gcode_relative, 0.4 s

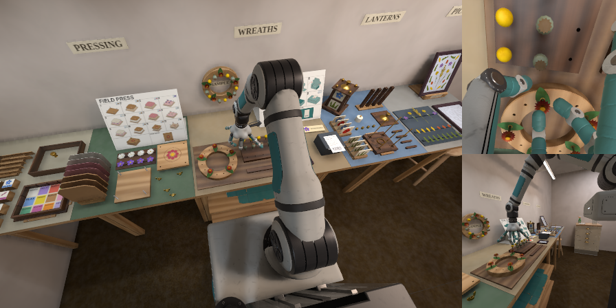R 624 7 107, 0 0 -100, -70 71 0, 38, tips 0 -27 147, 111 -36 131, 16 21 146, -16 22 146, -113 -37 129. Base. Camera 13 173 942, 55 -10 -83, -19 -98 0

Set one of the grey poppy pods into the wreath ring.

G91 G1 X1.7 Y-29.1 Z-15.5 A0.0 B-0.2 C-4.6 S37.5
